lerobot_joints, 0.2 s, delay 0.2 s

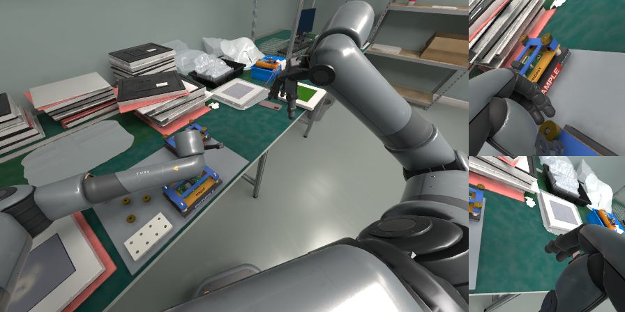R joints 25 71 4 133 67 -97 45, 503 -294 333, 0 0 -100, 100 0 0, 96, tips 17 -13 122, 29 106 123, 6 107 125, -18 107 121. L joints 64 40 -78 109 33 -81 91, 567 -3 95, 0 2 -100, -100 -5 0, 31, tips 17 -23 123, 26 -70 124, 6 -71 124, -13 -40 66. Torso joints 594. Base. Camera 124 -25 595, 63 -19 -75, -29 -96 0
{"right_j1.pos": 24.5, "right_j2.pos": 71.1, "right_j3.pos": 3.5, "right_j4.pos": 132.8, "right_j5.pos": 67.1, "right_j6.pos": -96.9, "right_j7.pos": 45.4, "right_grip.pos": 100, "right_thumb_x.pos": 16.8, "right_thumb_y.pos": -12.7, "right_thumb_z.pos": 121.9, "right_index_x.pos": 29.1, "right_index_y.pos": 106.0, "right_index_z.pos": 123.5, "right_middle_x.pos": 5.6, "right_middle_y.pos": 107.0, "right_middle_z.pos": 124.6, "right_ring_x.pos": -18.0, "right_ring_y.pos": 106.8, "right_ring_z.pos": 121.1, "left_j1.pos": 64.1, "left_j2.pos": 39.9, "left_j3.pos": -78.3, "left_j4.pos": 109.4, "left_j5.pos": 32.5, "left_j6.pos": -81.4, "left_j7.pos": 91.1, "left_grip.pos": 33, "left_thumb_x.pos": 16.7, "left_thumb_y.pos": -22.9, "left_thumb_z.pos": 123.5, "left_index_x.pos": 25.6, "left_index_y.pos": -70.2, "left_index_z.pos": 124.4, "left_middle_x.pos": 5.6, "left_middle_y.pos": -71.1, "left_middle_z.pos": 124.5, "left_ring_x.pos": -13.1, "left_ring_y.pos": -40.3, "left_ring_z.pos": 66.3, "t1.pos": 593.6, "forward.pos": 0.0, "left.pos": 0.0, "turn_left.pos": 0.0}

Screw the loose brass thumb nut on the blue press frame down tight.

{"right_j1.pos": 24.9, "right_j2.pos": 71.1, "right_j3.pos": 3.2, "right_j4.pos": 132.9, "right_j5.pos": 67.1, "right_j6.pos": -97.0, "right_j7.pos": 45.6, "right_grip.pos": 100, "right_thumb_x.pos": 16.8, "right_thumb_y.pos": -12.7, "right_thumb_z.pos": 121.9, "right_index_x.pos": 29.1, "right_index_y.pos": 105.9, "right_index_z.pos": 123.5, "right_middle_x.pos": 5.6, "right_middle_y.pos": 107.0, "right_middle_z.pos": 124.6, "right_ring_x.pos": -18.0, "right_ring_y.pos": 106.8, "right_ring_z.pos": 121.1, "left_j1.pos": 63.8, "left_j2.pos": 40.6, "left_j3.pos": -78.1, "left_j4.pos": 109.9, "left_j5.pos": 32.4, "left_j6.pos": -80.9, "left_j7.pos": 90.8, "left_grip.pos": 33, "left_thumb_x.pos": 16.1, "left_thumb_y.pos": -23.2, "left_thumb_z.pos": 123.1, "left_index_x.pos": 25.7, "left_index_y.pos": -70.8, "left_index_z.pos": 124.3, "left_middle_x.pos": 5.6, "left_middle_y.pos": -70.6, "left_middle_z.pos": 124.3, "left_ring_x.pos": -13.4, "left_ring_y.pos": -40.9, "left_ring_z.pos": 65.6, "t1.pos": 593.6, "forward.pos": 0.0, "left.pos": 0.0, "turn_left.pos": 0.0}
